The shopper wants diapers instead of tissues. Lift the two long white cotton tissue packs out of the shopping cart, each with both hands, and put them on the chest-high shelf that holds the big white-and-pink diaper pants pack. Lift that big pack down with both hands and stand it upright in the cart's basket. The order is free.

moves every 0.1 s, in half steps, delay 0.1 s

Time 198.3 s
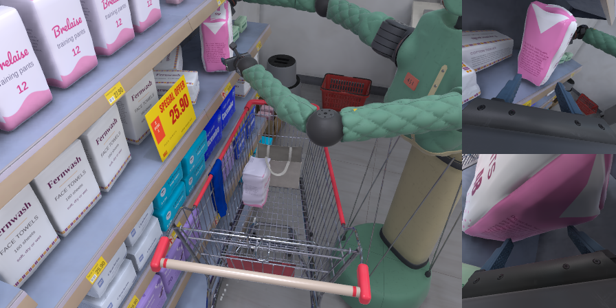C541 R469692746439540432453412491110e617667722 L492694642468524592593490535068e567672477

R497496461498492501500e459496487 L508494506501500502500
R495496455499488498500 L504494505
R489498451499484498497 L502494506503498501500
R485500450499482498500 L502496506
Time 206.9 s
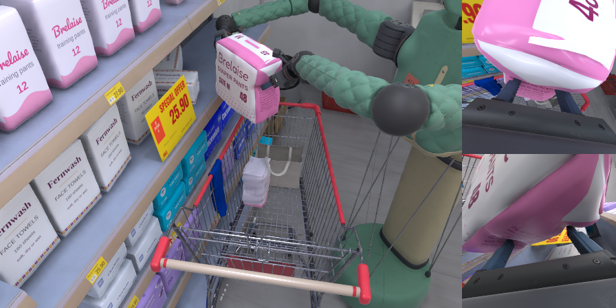C541 R486687611495533406467410470107e604660718 L531688564454568557575495566069e592617413

R543546423497508499500 L515546433496510495500
R541550424498510501500 L513550434496510495500
R541550424498512501500 L515550433496510495500
R541552424497512499500 L515550433494510496500
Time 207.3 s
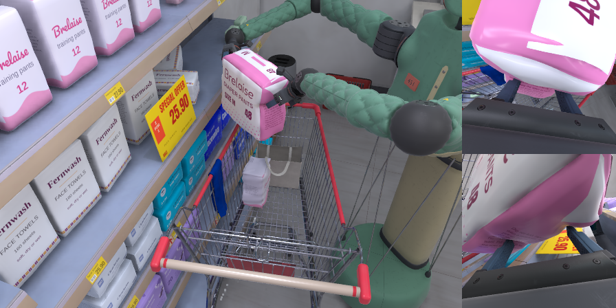C541 R492698597486534407466410472107e605660718 L535700547461573556579495561069e598621401

R542550426497512499500 L513548436494510496500
R542550426498512501500 L513550436494510496500
R542550426498512501500 L513550434496510495500
R541550424497510499500 L513550434496510495500
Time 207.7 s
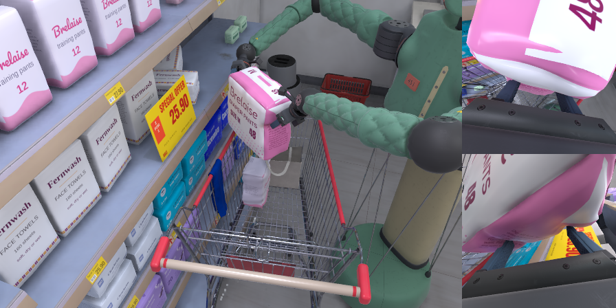C541 R499711584476535410464410475107e602660717 L538712531468578554583495556069e605624392

R543550423497510499500 L513550434494512496500
R541550430498514501500 L508552438494512496500
R537546438498516501500 L502552446494514496500
R531544455500516500500 L495556457494516496500
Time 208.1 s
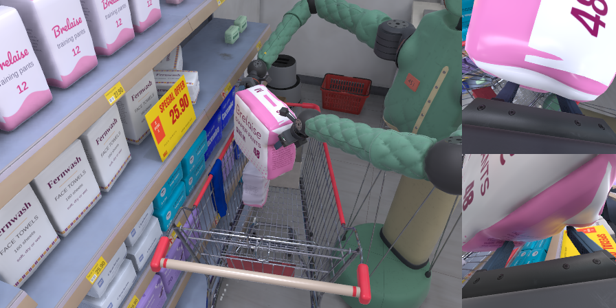C541 R505724572465535413462410478107e596661714 L540724515476582552587494549069e611631384

R520526474499510498500 L487556469494518494500
R514498485 L489534487497512497500
L496508501500506500500
R511476488496498499500
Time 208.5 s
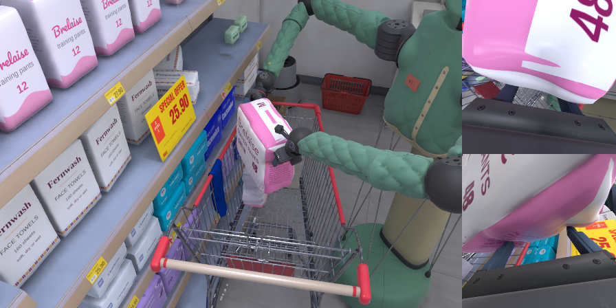C541 R507732569459537417460411480107e593661713 L538735508484585550591494541069e610638382

hold
hold
R506476487
hold
